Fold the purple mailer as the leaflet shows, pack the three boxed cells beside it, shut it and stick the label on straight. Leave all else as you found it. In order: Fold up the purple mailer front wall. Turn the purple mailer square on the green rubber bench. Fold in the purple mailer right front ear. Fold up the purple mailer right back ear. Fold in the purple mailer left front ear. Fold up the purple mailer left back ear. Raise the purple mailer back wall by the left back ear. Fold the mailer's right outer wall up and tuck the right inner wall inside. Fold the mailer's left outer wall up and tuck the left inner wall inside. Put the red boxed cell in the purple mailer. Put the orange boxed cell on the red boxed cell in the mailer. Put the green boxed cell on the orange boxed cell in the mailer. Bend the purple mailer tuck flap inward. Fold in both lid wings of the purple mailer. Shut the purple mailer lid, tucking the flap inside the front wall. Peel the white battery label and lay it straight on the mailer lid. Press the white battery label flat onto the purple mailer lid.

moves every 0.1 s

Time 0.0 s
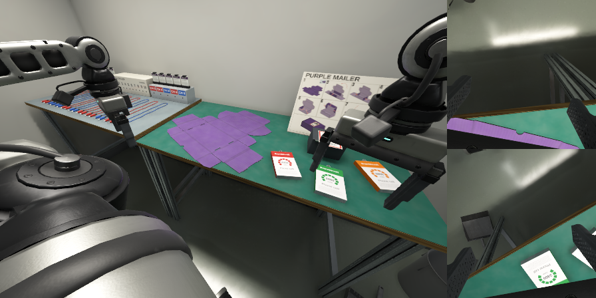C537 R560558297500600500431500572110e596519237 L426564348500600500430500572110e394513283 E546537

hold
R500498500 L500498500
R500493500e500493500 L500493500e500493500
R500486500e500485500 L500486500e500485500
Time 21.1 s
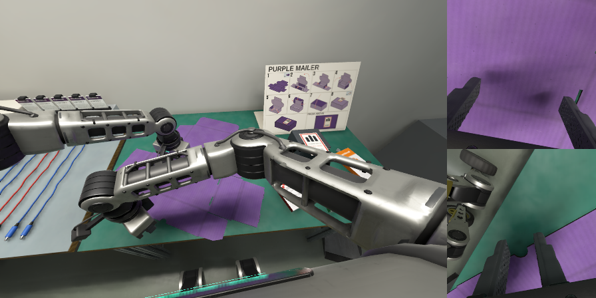C550 R446623278500600498423501563014e516560296 L459625330500600499406500534090e408542287 E491550

R500514500 L500522499
R501505500 L500516499
L500513498
R500500500 L499512497
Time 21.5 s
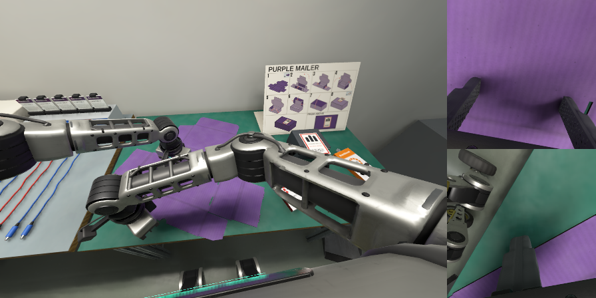C550 R446625278500600498423501564000e516562296 L459630330500600500406500534090e409546287 E491550

L499512497
hold
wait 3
R499500502
hold
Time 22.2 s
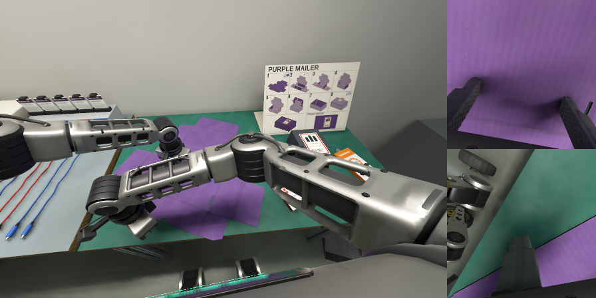C550 R446625278500600498423501564000e516562296 L459630330500600500406500534090e409546287 E491550

hold
hold
R500506503 L499515496
R501512504 L499518495
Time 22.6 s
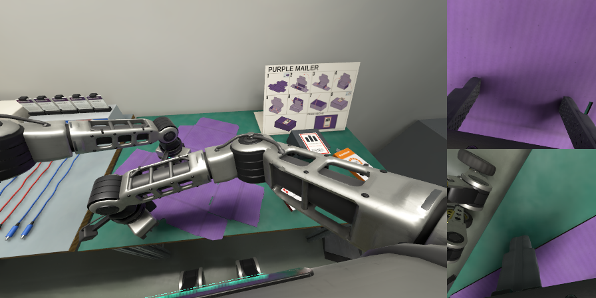C550 R446627279500600498423501564000e516562296 L459630331500600501406500534090e409546287 E491550

R502515505
R502514505
R501509506
R501503507
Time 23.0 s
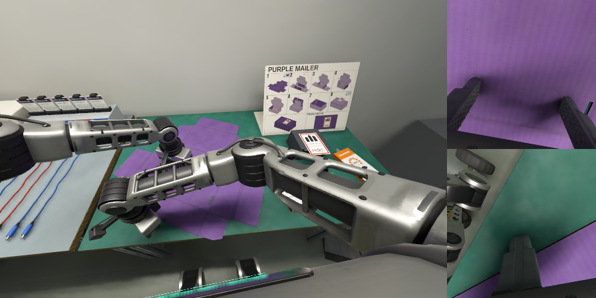C550 R447631280500600498423501563000e517564295 L459630331500600501406500534090e409546287 E491550

R503502512
R504501515
R504500512501500500500e503495506
R503498511504501499500
